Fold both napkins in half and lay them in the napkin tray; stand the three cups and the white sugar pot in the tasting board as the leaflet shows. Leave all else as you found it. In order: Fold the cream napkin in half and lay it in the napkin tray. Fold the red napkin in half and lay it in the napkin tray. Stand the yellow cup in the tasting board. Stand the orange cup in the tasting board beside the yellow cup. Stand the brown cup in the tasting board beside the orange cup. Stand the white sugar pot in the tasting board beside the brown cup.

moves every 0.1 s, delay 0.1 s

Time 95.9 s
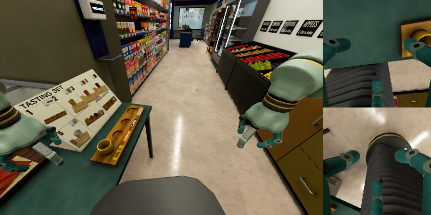C538 R576580307500600500502500400060t500462647i533519647m467519646e636541277 L412580291500600500482500598088t500552647i545474646m455474646e359545250 E495538

R500465499e499469501 L501465499e501469502
R500467499e499471502 L501467499e501471502
R500468499e499472502 L500468499e501472502
R500471499e499473502 L500471499e500473501
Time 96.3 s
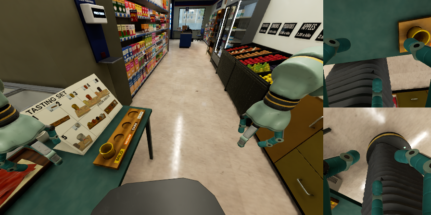C538 R576578307500600500502500400060t500462647i533519647m467519646e636540277 L412579291500600500482500598088t500552647i545474646m455474646e359544251 E495538

R500471499e499472501 L500471499e500473501
R500474499e500474501 L500474499e500475501
R500473499e500473501 L500472499e500474501
R500473499e500473501 L500472499e500473501
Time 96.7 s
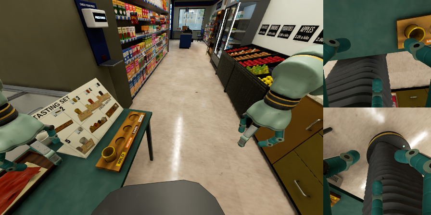C538 R576578307500600500502500400060t500462647i533519647m467519646e636539277 L412579291500600500482500598088t500552647i545474646m455474646e359543251 E495538

R500470499e500472501 L500470499e500472501
R500471498e500472501 L500471499e500472501
R500469498e500471501 L500470499e500471501
R500469499e499470501 L500469499e500470501
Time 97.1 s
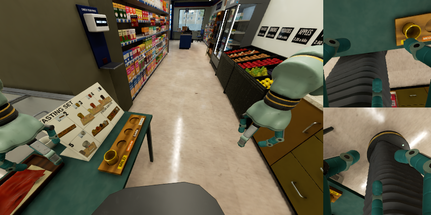C538 R576578307500600500502500400060t500462647i533519647m467519646e636540277 L412578291500600500482500598088t500552647i545474646m455474646e359545251 E495538

R500472499e500473501 L501472499e500472501
R500473499e500474501 L501473499e500474501
R500474499e500475501 L501475499e500475501
R500475499e500475501 L500475499e500476501
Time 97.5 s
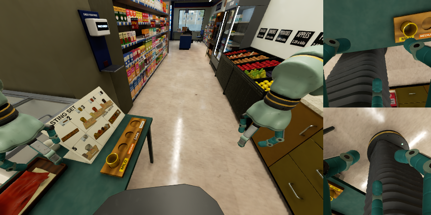C538 R576578307500600500502500400060t500462647i533519647m467519646e636540277 L412578291500600500482500598088t500552647i545474646m455474646e359544251 E495538

R500474499e500475501 L500474499e500475501
R500473499e500475501 L500473498e500475501
R500473498e500475501 L500473498e500475501
R500473499e500474501 L500474498e500475501
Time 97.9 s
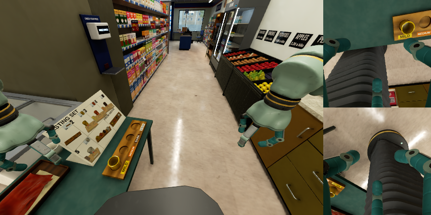C538 R576578307500600500501500400060t500462647i533519647m467519646e636539277 L412578291500600500482500598088t500552647i545474646m455474646e359543251 E495538

R500474499e500474501 L500474499e500475501
R500474499e500475501 L500474499e500475501
R500476499e500476501 L500475499e500476501
R500479498e500478501 L500479499e500478501
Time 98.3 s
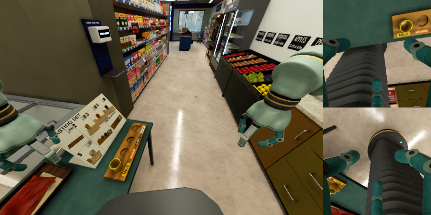C538 R576578307500600500502500400060t500462647i533519647m467519646e636540277 L412578291500600500482500598088t500552647i545474646m455474646e359544250 E495538

R500485498e501482501 L500484499e499482500
R501491498
hold
hold
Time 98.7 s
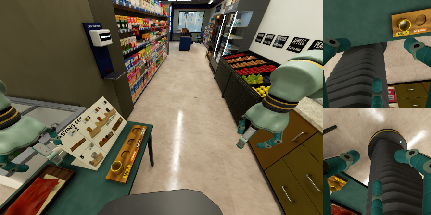C538 R576580307500600500501500400060t500462647i533519647m467519646e636541277 L412581291500600500482500598088t500552647i545474646m455474646e359545250 E495538

R500498499
hold
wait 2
B501500499
B508499495
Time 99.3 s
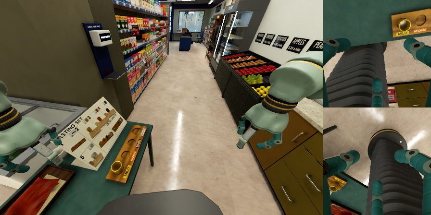C538 R576580307500600500502500400060t500462647i533519647m467519646e636540276 L412581291500600500482500598088t500552647i545474646m455474646e359545250 E495538

B519497488
B531495481
B540494475
B545493472
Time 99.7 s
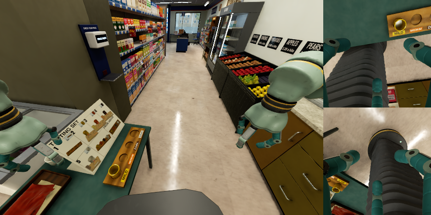C537 R576580309500600501502501400060t500462647i533519647m467519646e636541280 L412581292500600501482499598088t500552647i545474646m455474646e359545254 E495538

B545493472
B540494475
B532495479
B520496486
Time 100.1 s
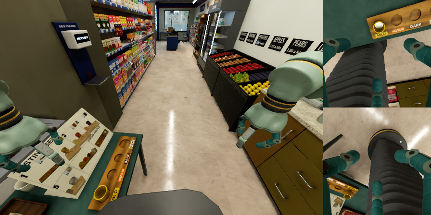C538 R576581307500600499502499400060t500462647i533519647m467519646e636540274 L412581290500600499482501598088t500552647i545474646m455474646e359545248 E495538

B509499494
B508502495
B517505489
B530507480
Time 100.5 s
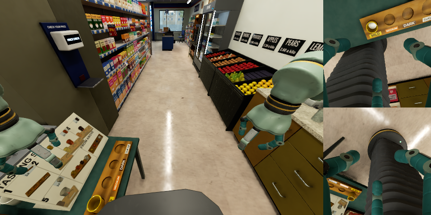C538 R576580306500600501501501400060t500462647i533519647m467519646e636540275 L412580289500600500482500598088t500552647i545474646m455474646e358545249 E495538

B539509475
B545510471
B546511471
B543510473
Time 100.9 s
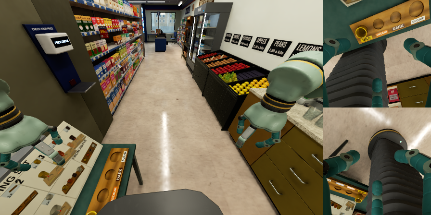C538 R576580308500600500502500400060t500462647i533519647m467519646e636540278 L412581292500600499482501598088t500552647i545474646m455474646e359545255 E495538

B534508478
B523505484
B510503492
hold
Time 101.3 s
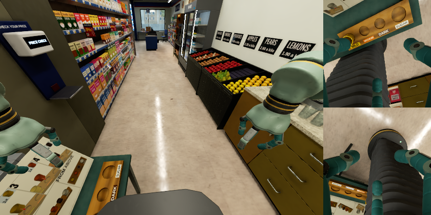C538 R576580306500600500501500400060t500462647i533519647m467519646e637540273 L412581289500600499482501598088t500552647i545474646m455474646e360544247 E495538

hold
hold
hold
hold
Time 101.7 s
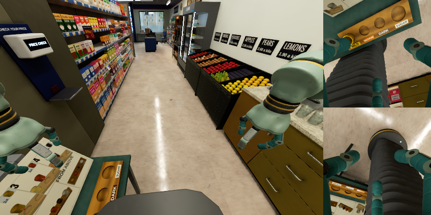C538 R576580307500600501502501400060t500462647i533519647m467519646e636540278 L412580291500600500482500598088t500552647i545474646m455474646e359545252 E495538

hold
hold
hold
hold
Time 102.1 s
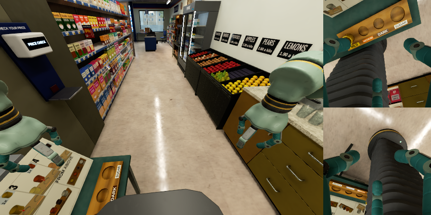C538 R576580307500600500502500400060t500462647i533519647m467519646e636540276 L412581291500600499482501598088t500552647i545474646m455474646e359545250 E495538

hold
hold
hold
L491501498500496500500
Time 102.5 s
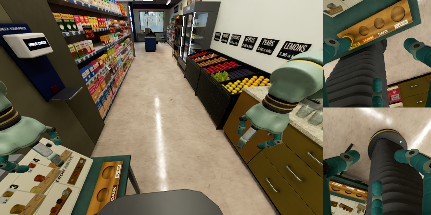C538 R576580307500600500501500400060t500462647i533519647m467519646e636540277 L412581291500600500482500598088t500552647i545474646m455474646e359545251 E495538

L480503496500492500500
L465505493500486500500
L453507491500481500500
L443509490500478500500
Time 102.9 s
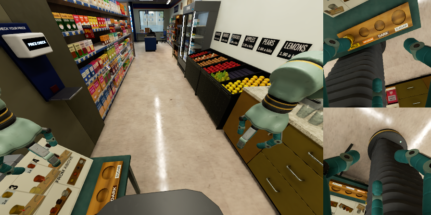C538 R576580307500600500502500400060t500462647i533519647m467519646e636540276 L405582290500600500473500596088t500552647i545474646m455474646e357547242 E495538

L438510490500476500500
L436511490500475501500
L436511491500474501500
L436511490500474501500
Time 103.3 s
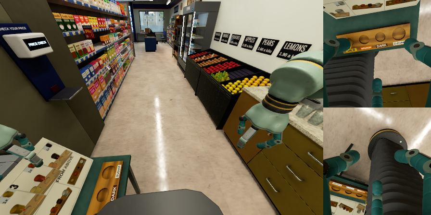C538 R576580307500600500501500400060t500462647i533519647m467519646e636540277 L389585288501600500453501588088t500552647i545474646m455474646e356550231 E495538

L436511490500474501500
L436511489500474501500
L436511489500474501500
L435510490500474501500
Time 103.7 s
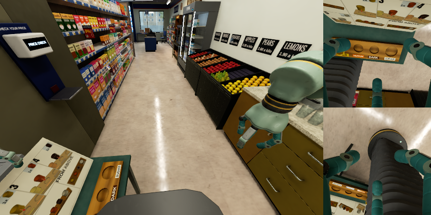C538 R576580307500600500502500400060t500462647i533519647m467519646e636540277 L369589285501600500430501572088t500552647i545474646m455474646e356553220 E495538

L435510490500474501500
L436510490500474501500
L436510490500474501500
L436510490500474501500
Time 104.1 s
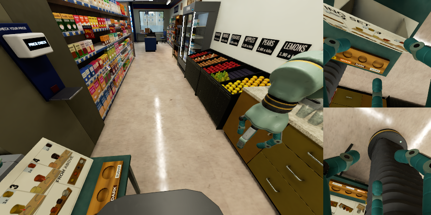C538 R576580307500600500502500400060t500462647i533519647m467519646e636540277 L347593282501600500411501547088t500552647i545474646m455474646e356553215 E495538

L436511489500474501500
L439517490500475501500
L444525490500477501500
L459541493500483501500
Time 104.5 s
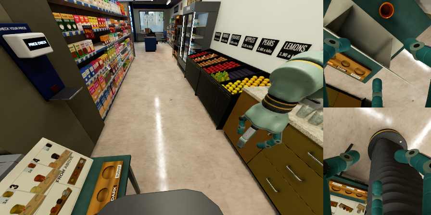C538 R576580307500600500502500400060t500462647i533519647m467519646e636540277 L329596279501600500403501524088t500552647i545474646m455474646e356553216 E495538

L475555495
L489566497
L497571498501498501500
L500573499
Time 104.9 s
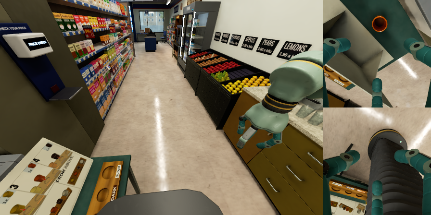C538 R576580307500600500502500400060t500462647i533519647m467519646e637540277 L319614277501600499400501510088t500552647i545474646m455474646e356555218 E495538

L501573499
L501573499
L501573499
L501570498
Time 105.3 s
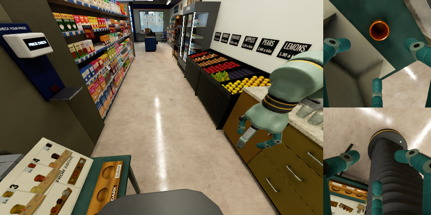C538 R576580307500600500502500400060t500462647i533519647m467519646e636540277 L319635278501600499400501509088t500552647i545474646m455474646e356556221 E495538

L501564498e501514530
L501552498e501512528
L501538499
L500522499
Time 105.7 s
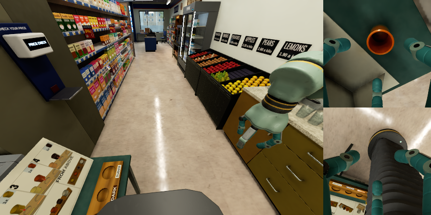C538 R576580307500600500501500400060t500462647i533519647m467519646e637541277 L319658277501600500400501509088t500552647i545474646m455474646e356562231 E495538

L500510499
hold
hold
hold
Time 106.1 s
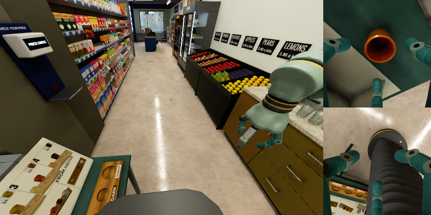C538 R576580307500600500502500400060t500462647i533519647m467519646e636540277 L318662277500600500400500509088t500552647i545474646m455474646e356562233 E495538

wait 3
L503498500
hold
hold
L501497499
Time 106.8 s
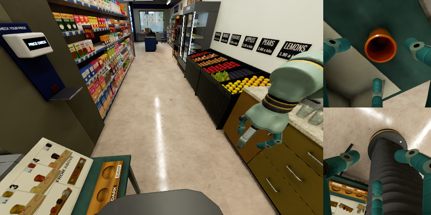C538 R576580307500600500502500400060t500462647i533519647m467519646e636540277 L319662277500600500400500509088t500552647i545474646m455474646e356562233 E495538

hold
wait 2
L499507502t500496500i496502500m504502500
L498516505t500495500i496503500
L498527506t500495500i496503500m505502500
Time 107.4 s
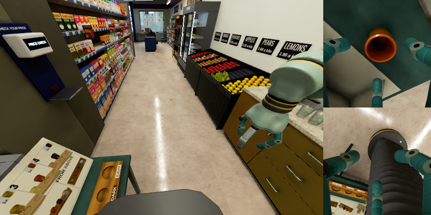C538 R576580307500600500502500400060t500462647i533519647m467519646e636540277 L319662277500600500400500509086t500551647i544474646m456475646e356562233 E495538

L499533505t500495500i496503500m504502500
L500533503t500495500i496502500m504503500
L500528501t500495500i496502500m504503500
L500517500t500495500i496502500m504503500
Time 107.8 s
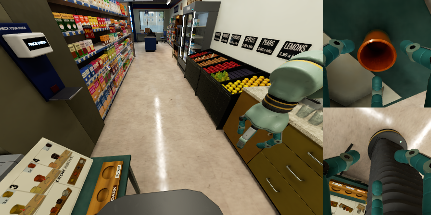C538 R576580307500600500502500400060t500462647i533519647m467519646e636540276 L318671279501600500400501509074t500545647i539478647m461477646e358568241 E495538

L501508499t500495500i496502500m504502500
Lt500495500i496502500m504502500
Lt500495500i496502500m504502500
Lt500495500i496502500m504502500
